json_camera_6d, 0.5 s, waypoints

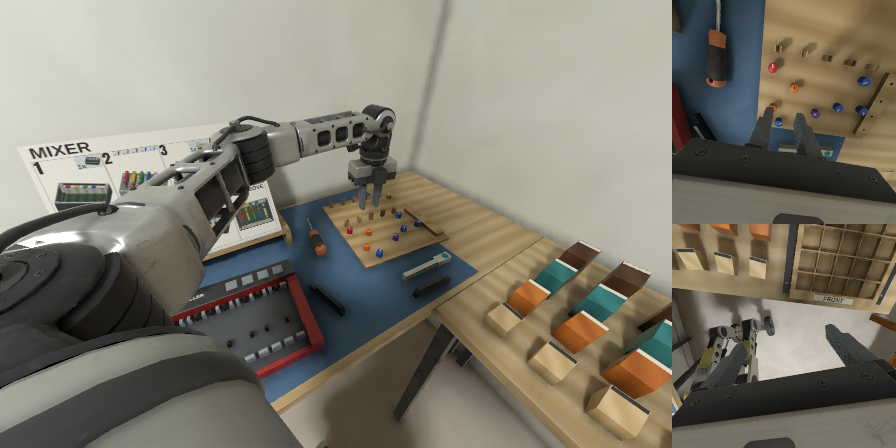R 474 265 7, 0 80 60, 77 39 -51, 110. L 90 -57 613, 0 80 61, 93 -22 28, 30. Base. Head 40 37. Camera 463, 0 -80 -61
{"right": {"position": [0.474, 0.265, 0.007], "rotation": [0.643, -0.463, 0.609, 0.765, 0.389, -0.513], "gripper": 0.110}, "left": {"position": [0.090, -0.057, 0.613], "rotation": [-0.356, -0.565, 0.744, 0.934, -0.217, 0.282], "gripper": 0.030}, "base": [0.000, 0.000, 0.000], "head": [0.699, 0.650]}

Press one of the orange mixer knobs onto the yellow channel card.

{"right": {"position": [0.474, 0.266, 0.006], "rotation": [0.644, -0.463, 0.609, 0.765, 0.389, -0.513], "gripper": 0.110}, "left": {"position": [0.101, -0.030, 0.661], "rotation": [-0.707, -0.424, 0.566, 0.707, -0.427, 0.563], "gripper": 0.030}, "base": [-0.001, 0.000, 0.001], "head": [0.699, 0.650]}
